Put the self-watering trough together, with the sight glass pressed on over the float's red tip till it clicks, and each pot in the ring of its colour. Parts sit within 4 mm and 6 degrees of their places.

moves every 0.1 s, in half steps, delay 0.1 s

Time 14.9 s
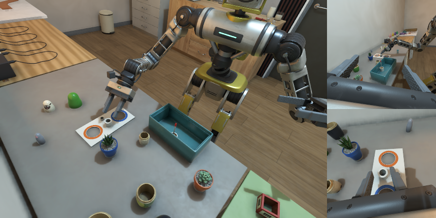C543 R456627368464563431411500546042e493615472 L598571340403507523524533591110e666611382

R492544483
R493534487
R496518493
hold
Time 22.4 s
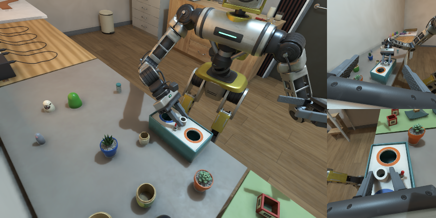C543 R532617360567563460449500414039e490610448 L598571340403507523524533591110e666611382

R467442526500508500500e478488512
R451458538500518500500e476492542
R441480551500528500505e480500575
R439500558500532500500
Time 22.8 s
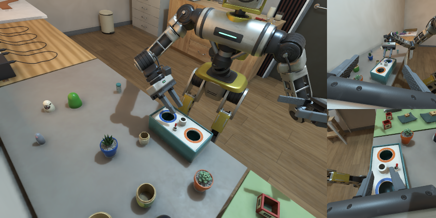C543 R523607367562563454440500420039e486608453 L598570340403507523524533591110e666611382

R439508555500534500500
R439510555500534500500
R439510555500534500500
R441512557500536500500e513490595
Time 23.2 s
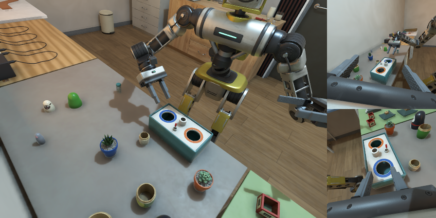C543 R509608379548563439422500438044e484608474 L598571340403507523524533591110e666611382

R441512557500536500500e523490591
R439510555500534500500e526488585
R439510555500534500500
R439512555500536500500
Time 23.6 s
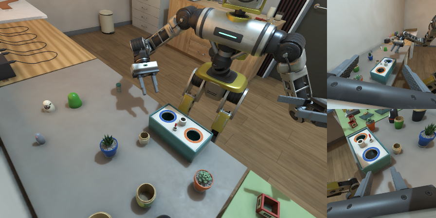C543 R496611392530563428408500461044e488606495 L598571340403507523524533591110e666611382

R439512555500536500503
R439512555501534499500
R441510557503534500500
R441510557501536501500
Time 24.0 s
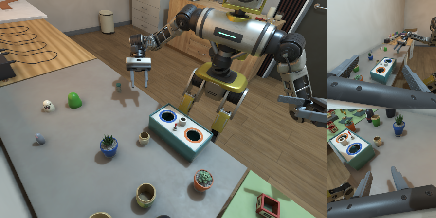C543 R482613404510563423401500487047e498604509 L598570340403507523524533591110e666611382

R439510555500536500500
R438512557500536500500
R438512557500534500500
R441510557500534500500
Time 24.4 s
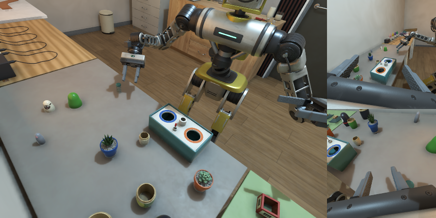C543 R469615417489563423401500514047e510604517 L598570340403507523524533591110e666611382

R444510554500534500500
R454508544501528501500
R467506529501518501500
R484504515500510500500
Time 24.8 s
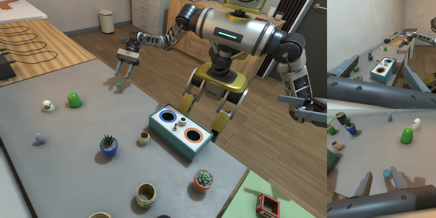C543 R457617428471563428407500537047e519606519 L598570340403507523524533591110e666611382

hold
hold
hold
R497516491
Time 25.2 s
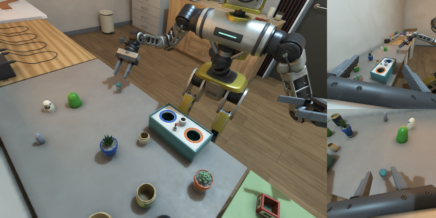C543 R457617429470563428408500538047e519606519 L598571340403507523524533591110e666611382

R495532486500498500490
R493544481
R492548480
R493544481
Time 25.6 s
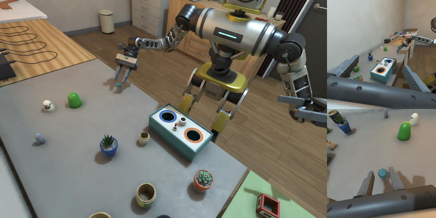C543 R455626425471563428407500537037e519608516 L598571340403507523524533591110e666611382

R495534486
R496518493
R499506499
hold
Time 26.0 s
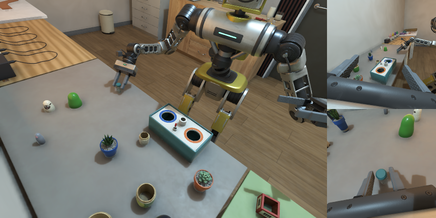C543 R454631423471563428407500537037e519610514 L598571340403507523524533591110e666611382

R501500501500500500463
hold
R500500500
hold
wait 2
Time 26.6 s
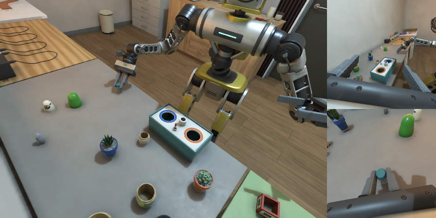C543 R454631423471563428407500537024e519610514 L598571340403507523524533591110e666611382

R503484497
R507466490
R525458468500496500500
R542460443500492500500
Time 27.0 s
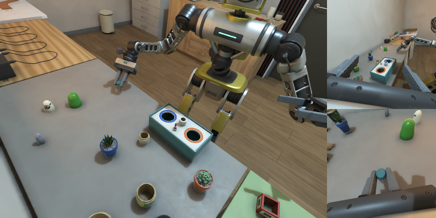C543 R456626422471563428407500537024e518609514 L598570340403507523524533591110e666611382

R550470419500490500500
R549478406500488500500
R549480404500488500500
R552480406499490499500e465528417
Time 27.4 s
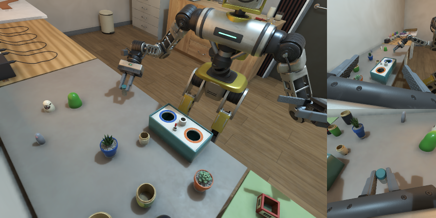C543 R466620403477563426405499530024e510613505 L598571340403507523524533591110e666611382

R557476409499490499500e474528412
R563472412500490500500e477520409
R567470420500490500500e484516408
R571468424500490500500e492514408
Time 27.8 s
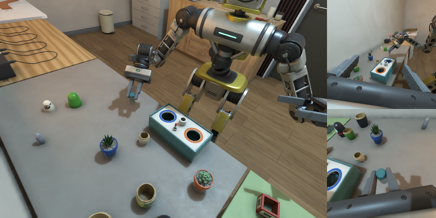C543 R481614381483563424402500522024e503620481 L598570340403507523524533591110e666611382

R577464430500490500500e498510408
R581460437500490500500e504504408
R585458444499490499500e511502410
R589458448499490499500e511496413
